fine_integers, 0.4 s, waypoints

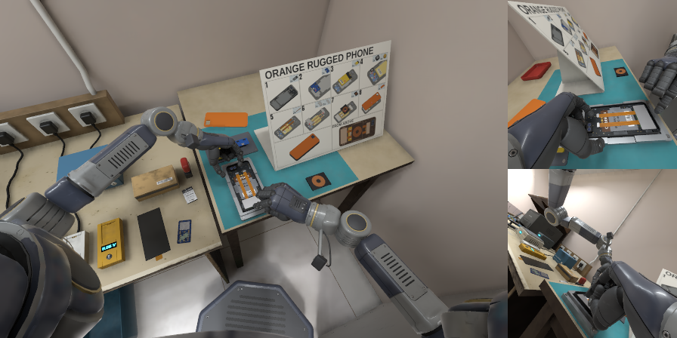R 358 24 47, 24 70 -67, 22 63 75, 0, tips 21 44 80, 18 48 125, 6 43 74, -10 40 66, -22 39 60. L 469 115 50, -29 -30 -91, -70 71 -1, 29, tips 15 -16 124, 15 -77 125, 7 -44 75, -10 -40 66, -21 -39 60. Base. Head 6 56. Camera 103 8 603, 55 6 -83, 11 -99 0
35790,2449,4680,4565,27119,12125,0,2106,4426,8012,1766,4771,12455,581,4344,7414,-1025,4031,6605,-2233,3871,5986,46864,11450,5036,10388,-25275,2434,2929,1467,-1612,12444,1522,-7717,12523,663,-4364,7451,-984,-4018,6616,-2135,-3921,5971,0,0,0,1056,9786

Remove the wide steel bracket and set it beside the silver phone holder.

35792,2413,4697,4564,27114,12124,0,2103,4375,8073,1729,4817,12430,580,4292,7459,-1023,4033,6596,-2229,3872,5977,38047,3803,4655,6547,-26350,1527,2924,1476,-1593,12445,1525,-7723,12522,662,-4365,7462,-995,-4060,6586,-2111,-3922,5986,7,-5,-1,1030,9771
